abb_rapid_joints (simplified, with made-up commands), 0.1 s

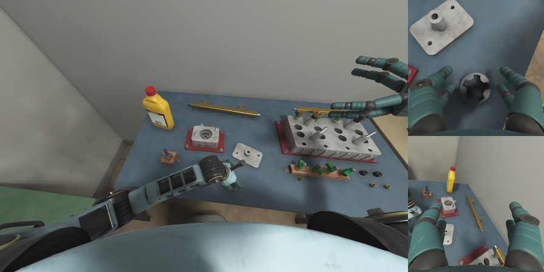R joints -10 45 61 125 109 -88 38, 383 -370 440, 70 63 -34, 71 -58 40, 112, tips 19 -66 131, 19 66 131, -19 66 131, -19 -66 131. L joints 21 9 -70 104 -157 72 -90, 306 -144 44, 14 -48 -87, -96 -28 0, 81, tips 19 49 131, 19 -48 131, -19 -48 131, -19 48 131. Torso joints 919. Base. Head -3 56. Camera 123 -6 648, 56 -3 -83, -5 -100 0
T_ROB_R: MoveAbsJ [-9.6,45.0,60.9,124.7,109.1,-88.3,38.5], v10, fine, tool0;
T_ROB_R: g_MoveTo 111.7;
T_ROB_R: Set_thumb [18.6,-65.9,131.2];
T_ROB_R: Set_index [18.6,65.7,131.2];
T_ROB_R: Set_middle [-18.6,65.7,131.2];
T_ROB_R: Set_ring [-18.6,-65.7,131.2];
T_ROB_L: MoveAbsJ [21.3,8.7,-70.1,104.1,-156.8,72.4,-89.5], v10, fine, tool0;
T_ROB_L: g_MoveTo 80.5;
T_ROB_L: Set_thumb [18.6,48.6,131.5];
T_ROB_L: Set_index [18.6,-48.1,131.1];
T_ROB_L: Set_middle [-18.6,-48.1,131.1];
T_ROB_L: Set_ring [-18.6,48.1,131.1];
Set_torso [918.9];
Set_base [0.0,0.0,0.0];
Set_head [-3.1,55.9];

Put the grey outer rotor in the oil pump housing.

T_ROB_L: MoveAbsJ [20.9,8.8,-70.6,102.5,-157.1,70.6,-89.9], v80, fine, tool0;
T_ROB_L: g_MoveTo 80.9;
T_ROB_L: Set_thumb [18.6,48.8,131.4];
T_ROB_L: Set_index [18.6,-48.4,131.0];
T_ROB_L: Set_middle [-18.6,-48.4,131.0];
T_ROB_L: Set_ring [-18.6,48.4,131.0];
